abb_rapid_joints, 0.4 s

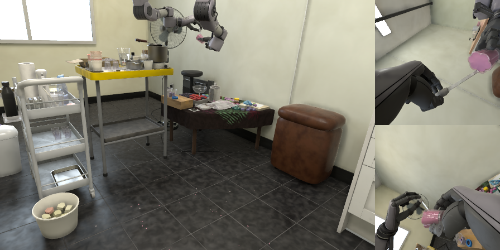R joints -10 -2 86 109 -40 -19, 441 -32 980, 28 96 9, 96 -27 -6, 32, tips 13 24 124, 23 71 125, 5 71 124, -12 43 55, -28 40 51. L joints 8 -1 92 84 -61 -111, 545 33 1047, 66 -55 -51, 8 73 -68, 11, tips 11 -31 124, 21 -56 125, 5 -57 125, -12 -42 59, -28 -39 54. Torso joints 638. Base. Camera -1211 -702 1009, 85 39 -34, 43 -90 4
T_ROB_R: MoveAbsJ [-10.2,-1.9,86.0,108.8,-39.7,-18.9], vmax, fine, tool0;
T_ROB_R: g_MoveTo 32.1;
T_ROB_R: Set_thumb [13.4,23.6,123.9];
T_ROB_R: Set_index [22.6,70.7,124.9];
T_ROB_R: Set_middle [5.0,70.7,124.0];
T_ROB_R: Set_ring [-11.8,42.8,55.2];
T_ROB_R: Set_little [-27.8,40.3,51.1];
T_ROB_L: MoveAbsJ [7.5,-1.0,91.8,84.3,-61.4,-111.2], vmax, fine, tool0;
T_ROB_L: g_MoveTo 10.9;
T_ROB_L: Set_thumb [11.5,-30.9,124.4];
T_ROB_L: Set_index [21.3,-56.5,125.0];
T_ROB_L: Set_middle [5.0,-57.0,125.3];
T_ROB_L: Set_ring [-11.6,-41.5,59.3];
T_ROB_L: Set_little [-27.5,-39.3,53.5];
Set_torso [638.5];
Set_base [0.0,0.0,0.0];

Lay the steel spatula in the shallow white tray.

T_ROB_R: MoveAbsJ [-8.6,-1.0,83.8,110.8,-42.3,-21.2], vmax, fine, tool0;
T_ROB_R: g_MoveTo 16.6;
T_ROB_R: Set_thumb [17.2,62.2,107.2];
T_ROB_R: Set_index [21.6,51.1,119.8];
T_ROB_R: Set_middle [5.0,50.9,117.2];
T_ROB_R: Set_ring [-11.7,42.9,55.1];
T_ROB_R: Set_little [-27.6,40.4,51.1];
T_ROB_L: MoveAbsJ [11.0,-0.9,87.8,83.8,-64.9,-109.5], vmax, fine, tool0;
T_ROB_L: g_MoveTo 0.0;
T_ROB_L: Set_thumb [16.4,-47.9,119.5];
T_ROB_L: Set_index [21.2,-52.2,123.1];
T_ROB_L: Set_middle [5.0,-44.1,118.0];
T_ROB_L: Set_ring [-11.6,-41.5,58.7];
T_ROB_L: Set_little [-27.6,-38.6,54.1];
Set_base [0.0,0.2,0.0];
